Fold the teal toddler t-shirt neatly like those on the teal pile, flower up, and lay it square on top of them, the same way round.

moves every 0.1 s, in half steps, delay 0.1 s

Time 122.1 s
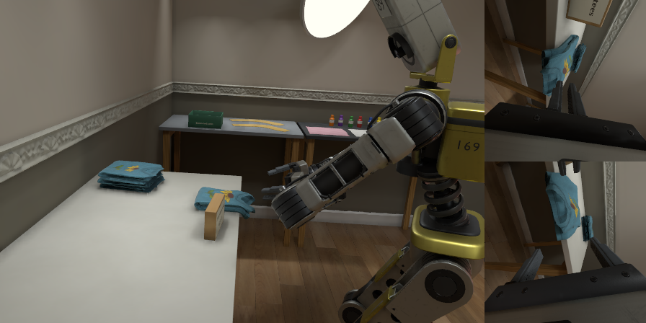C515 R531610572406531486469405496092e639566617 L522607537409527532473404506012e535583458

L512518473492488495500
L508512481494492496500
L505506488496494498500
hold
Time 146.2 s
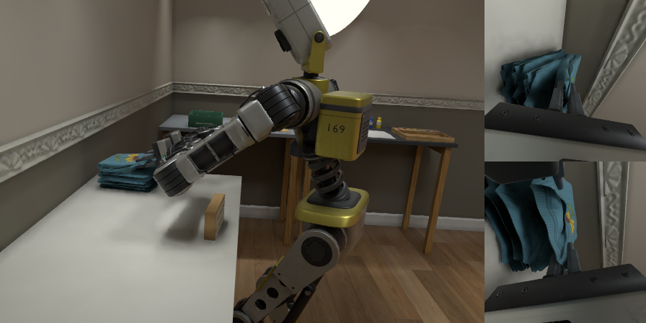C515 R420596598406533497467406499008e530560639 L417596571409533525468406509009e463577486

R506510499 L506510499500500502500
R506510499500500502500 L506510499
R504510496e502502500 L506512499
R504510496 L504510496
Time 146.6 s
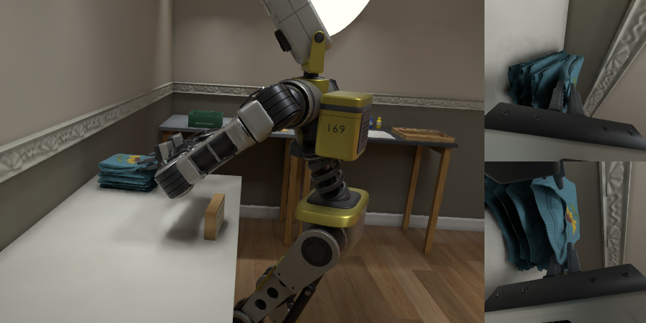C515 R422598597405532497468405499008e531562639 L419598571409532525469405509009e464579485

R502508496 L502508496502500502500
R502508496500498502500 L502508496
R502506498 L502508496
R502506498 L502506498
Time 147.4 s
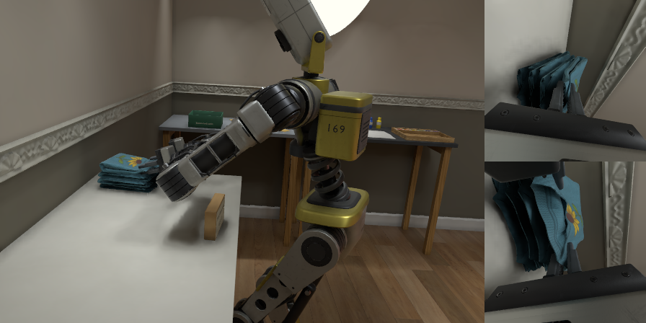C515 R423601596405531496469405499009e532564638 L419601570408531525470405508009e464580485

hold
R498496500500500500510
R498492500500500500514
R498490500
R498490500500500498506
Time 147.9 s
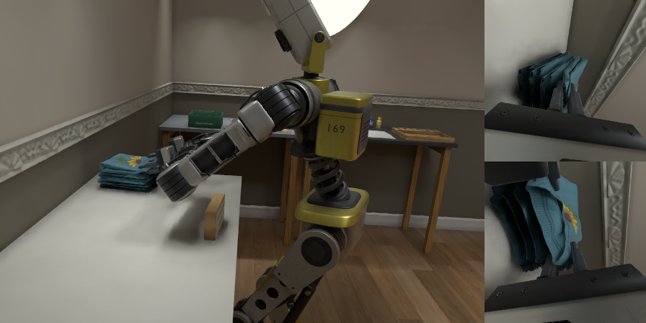C515 R422599596405531496469405499022e531563639 L420601570409532525470405508009e464580484

R498484500
R498482502500500500504
R498484500
R498484500
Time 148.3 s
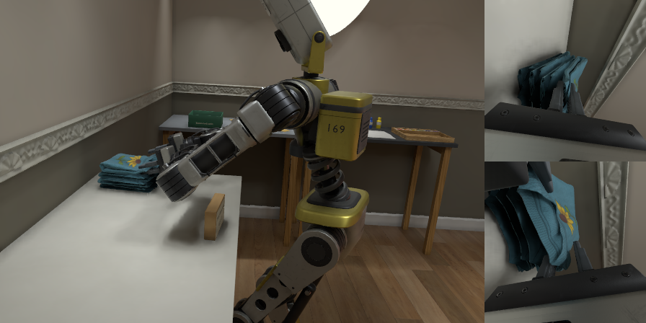C515 R422595596405532496468405499032e530561640 L420601570408531525470405508009e464580485

R498488500
hold
R500498500
hold
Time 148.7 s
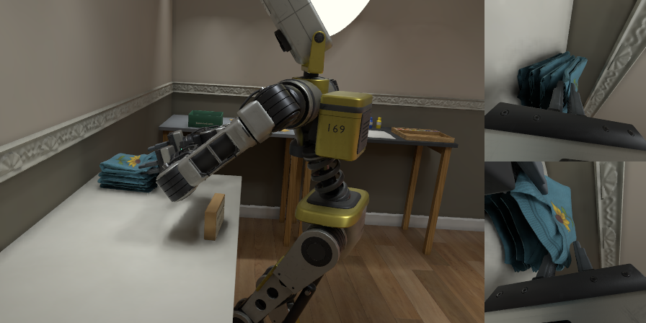C515 R422594596405532496468405499032e530560640 L420601570408531525470405508009e464580485

hold
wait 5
R500500504
R499500510
R499502512
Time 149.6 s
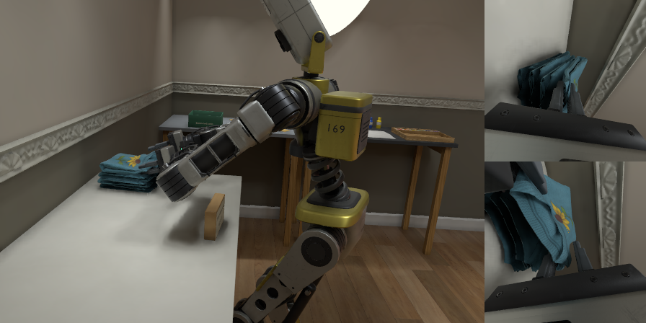C515 R422594597405532496468405499032e531559640 L420601570408531525470405508009e464580485

R501502512
R501504514
R501504514
R501506514
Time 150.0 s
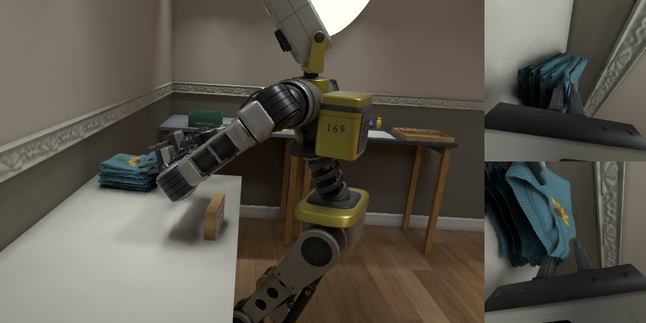C515 R422595600405532496468405499032e532559641 L420601570408531525470405508009e464580485

R501506512
R503508512
R507508511
R511508507
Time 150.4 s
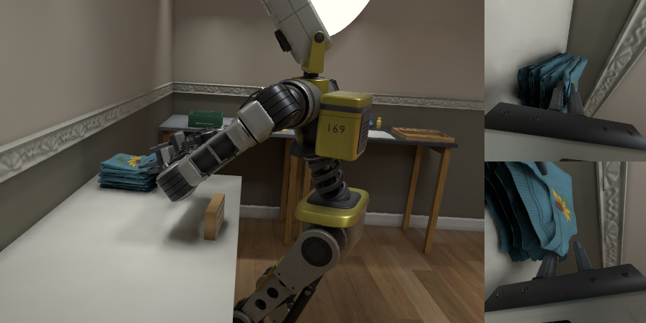C515 R423597603405532497468405499032e534560642 L420601570408531525470405508009e464580485

R514506503
R520506502
R524504500
R528502498
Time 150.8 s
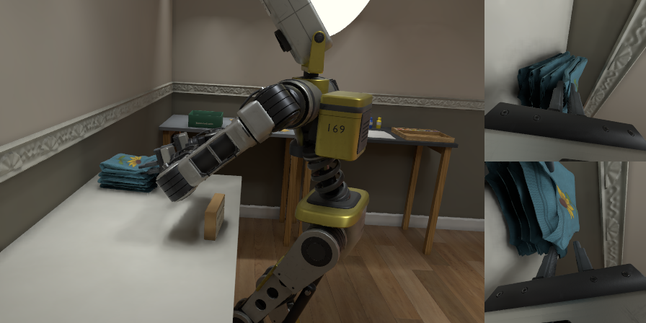C515 R427598603405532496468405499032e537561643 L420601570408531525470405508009e464580485

R530500499
R530498499
R530496499
R528492496
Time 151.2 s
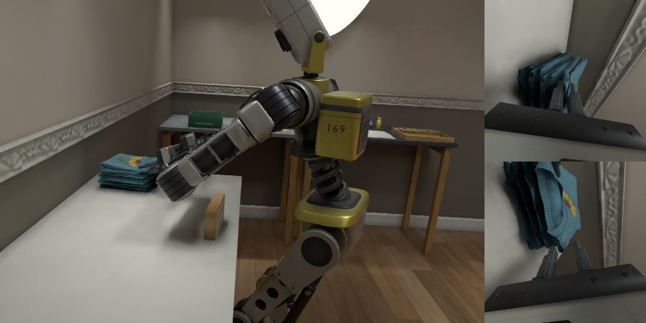C515 R434597603405532496468405499032e542561646 L420601570408531525470405508009e464580485

R526490498
R522486498
R518486500
R510490499
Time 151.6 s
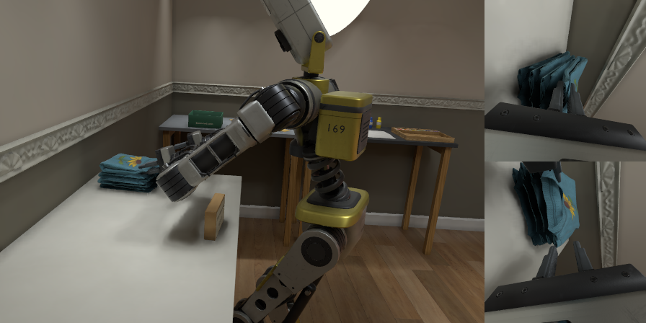C515 R439594602405532496468405499032e546560648 L420601570408531525470405508009e464580485

hold
hold
R500500500
L500500500500498500510
L500498500500498500505
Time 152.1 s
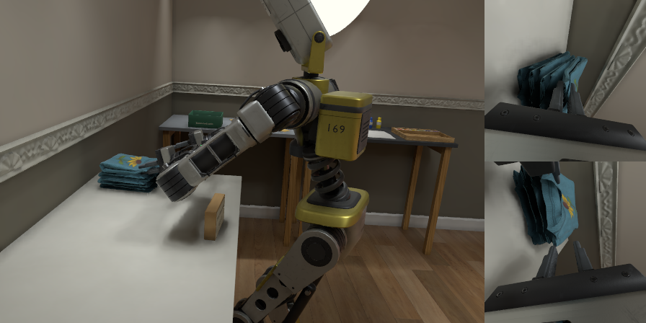C515 R439594603405532496468405499032e546560648 L419600570408531525470405508015e464580485

L500502500498500498507
L498498500
L498496500500500498508
L496492498500500500500
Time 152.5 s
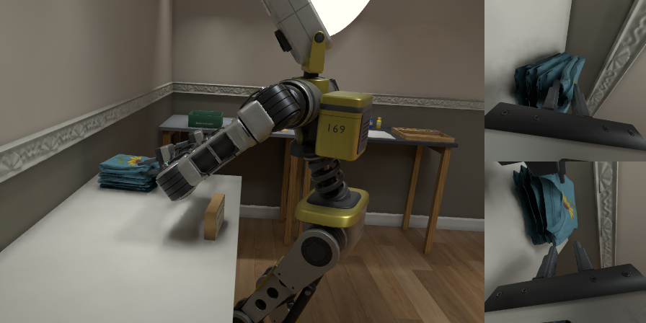C515 R439594603405532496468405499032e546560648 L419599570408531525470405508028e464579485

L498492496500500500504
L501492494
L503496492
L507498491
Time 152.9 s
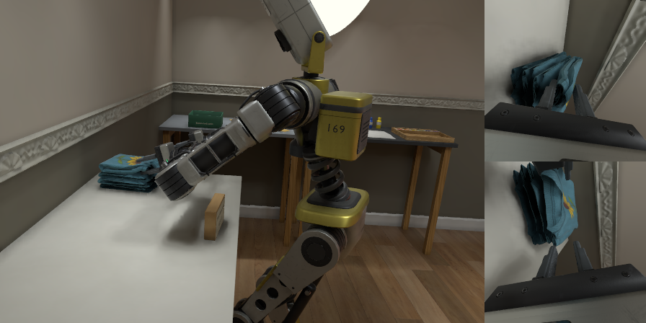C515 R439594603405532496468405499032e546560648 L419598569408531525470405508032e464579484

L511500491
L517502491
L523502492
L527502494
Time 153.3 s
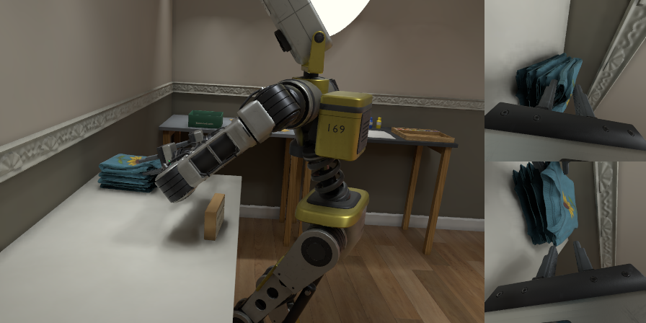C515 R439594603405532496468405499032e546560648 L423598567408531525470405508032e465580482

L529500494
L530500497
R500498500 L530498497e502502502
R498492502500500498500 L530496497
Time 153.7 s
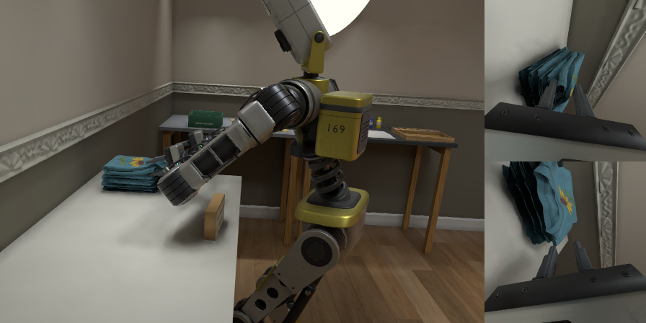C515 R439594603405532496468405499032e546560648 L429598566408531525470405508032e466581482

R498484502501500494503e489472507 L530492499
R498478502501500490500 L526490498
R498474504501500490500 L522484498
R498472504499500488500 L510480499498502496500
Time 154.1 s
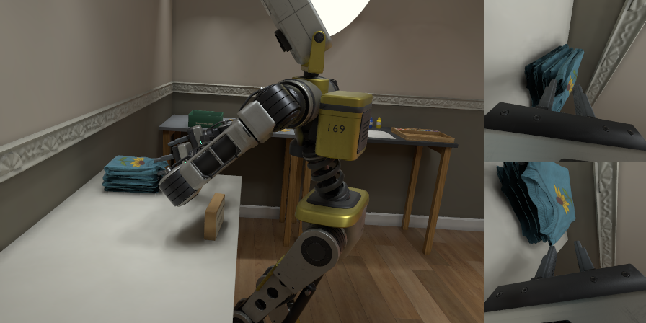C515 R439589603407537497463407498035e544553650 L435595566408531525470405508032e467582483

R498468502499500486500 L500474500497502494503
R498466502501500486500 L494468499497502492500
R498466504501500486500 L494464499497502490500
R498466504501500486503 L494460497497502488500
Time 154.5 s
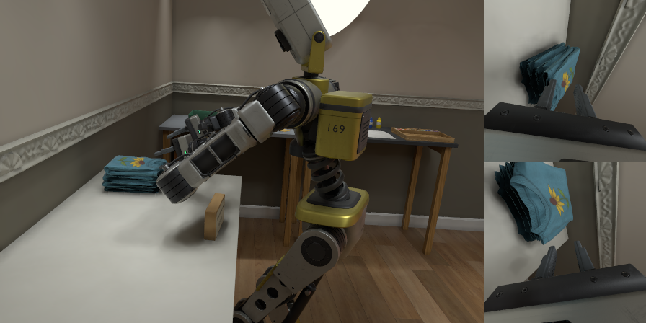C515 R438582604412547497453412498035e541543651 L435588566411538525464407511035e464579483

R496466502501500486504 L494458499497502488500
R496466502501500486500 L492458499497502488500
R498468504499500486500 L492458499497502488504
R498470504499500488500 L494460499497502488500
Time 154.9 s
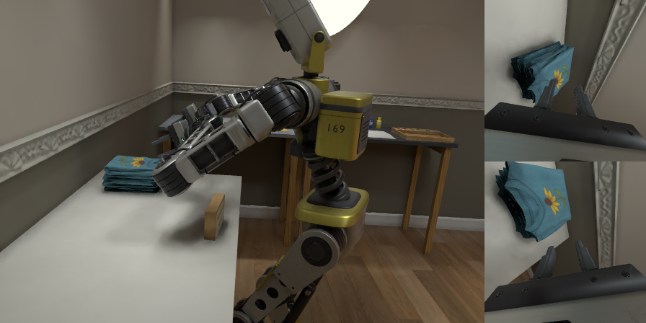C515 R438575604417556497444417498039e539533651 L433579565416547526455412514039e461575485

R498472504501500490500 L494462499497502490500
R498476504501500490500 L494468499497502492500
R500480502501500492500 L496474500497502492500
R500490500500500496500e498478498 L498484500
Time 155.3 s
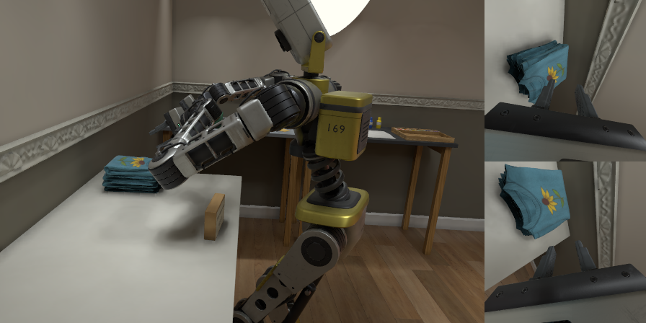C515 R437569605421562497438421497039e537527651 L432571565420554526449416517039e459572487

Re498488498 Le494492499
hold
hold
R506490503500500500507 L502492496500502500507
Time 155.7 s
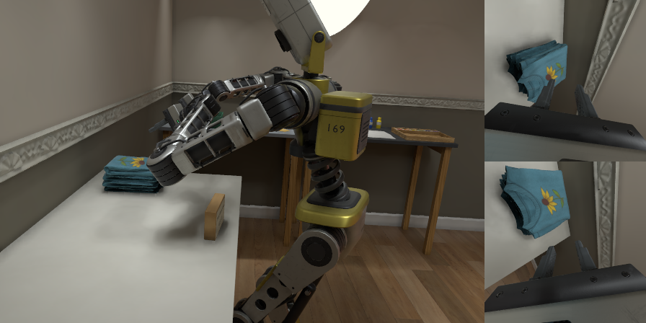C515 R437569605422562497438421497039e537526650 L432571565420554526449416517039e458571487

R512482503500500500516 L503482490500504502515
R516474503500500502500 L505472486502506502500
R518472502500500502510 L507468485502506502510
R522468504500500502500 L508464481500506502500
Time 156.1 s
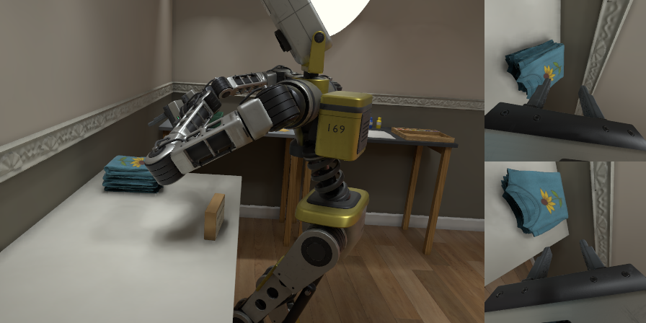C515 R440564606421561497439421498065e540523652 L433566563420553529450415518064e457569485

R524466504500500502511 L508464481500508502511
R524466504500500502500 L506462480502508502500
R522464504500500502510 L508460481500508502510
R524464504500500502500 L508460481500508502500
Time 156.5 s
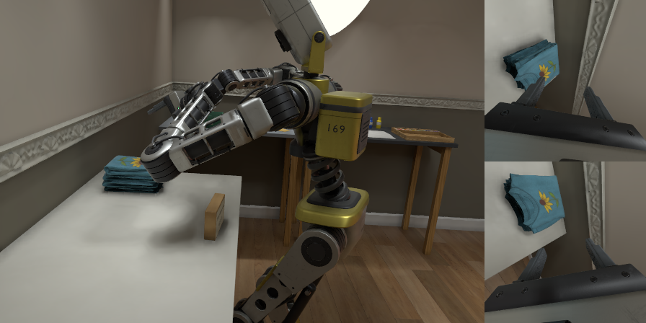C515 R446556607420560497440420498086e546521653 L435558558422552534453414521085e455565481

R524466504500500502508 L508462481502508502509
R520470504500500502500 L508464483502508502500
R518470504500500502506 L505468484500506502506
R516474501 L505472486500506500500
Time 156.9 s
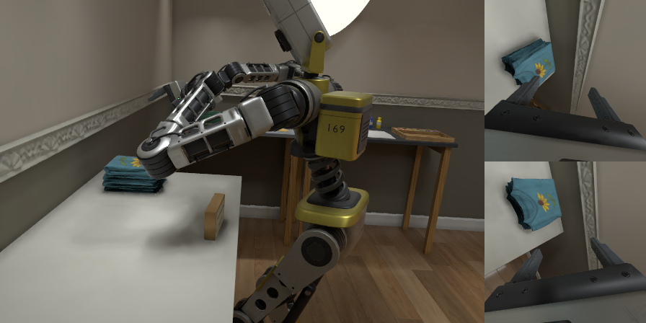C515 R450549607419559497442419498100e551518655 L436550554423550539455413523100e454562478

R514480501 L505478488500504500500
R508490501 L503488492500502502500
L500496498
R500500500
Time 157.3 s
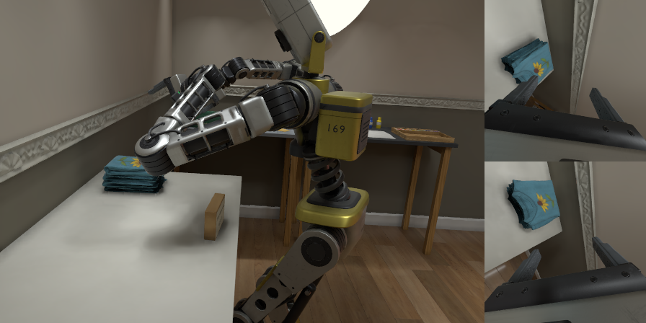C515 R452547608419558497442419498100e553517655 L437546553423549541457413524100e453561477

hold
R500500500500500502500
hold
hold
hold
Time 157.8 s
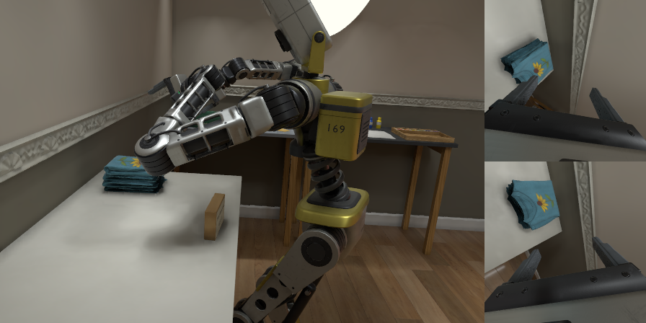C515 R452547608418558497442418498100e553518655 L437547553423550541457413524100e453561477

hold
hold
hold
hold
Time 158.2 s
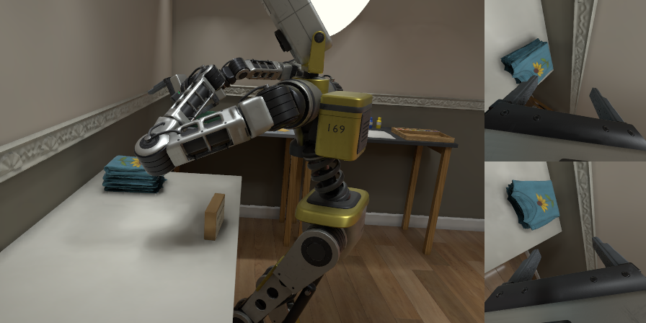C515 R452547608418558497442418498100e553518655 L437547553423550541457413524100e453561477

hold
hold
hold
hold
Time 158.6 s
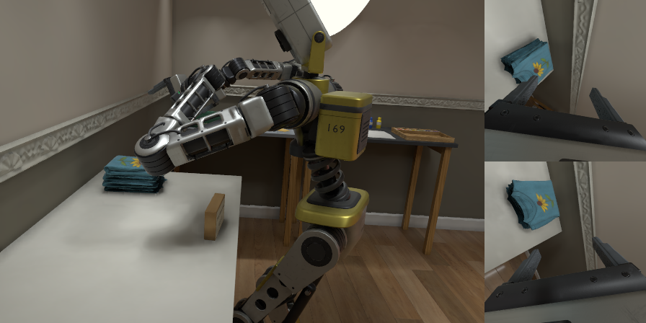C515 R452547608418558497442418498100e553518655 L437547553423550541457413524100e453561477

done
